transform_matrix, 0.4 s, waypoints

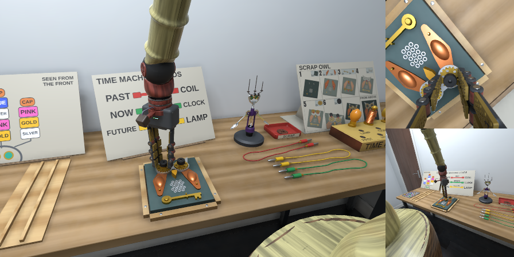R 604 -34 60, 0 0 -100, 84 55 0, 32. Base. Camera 63 215 463, 75 -49 -45, -54 -84 1
matrix: -0.549 0.836 0.002 0.604 0.836 0.549 -0.004 -0.034 -0.005 -0.001 -1.000 0.060; gripper: 0.032
base: 0.000 0.000 0.000

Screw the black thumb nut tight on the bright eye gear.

matrix: -0.994 0.105 0.004 0.603 0.105 0.994 -0.002 -0.034 -0.004 -0.002 -1.000 0.060
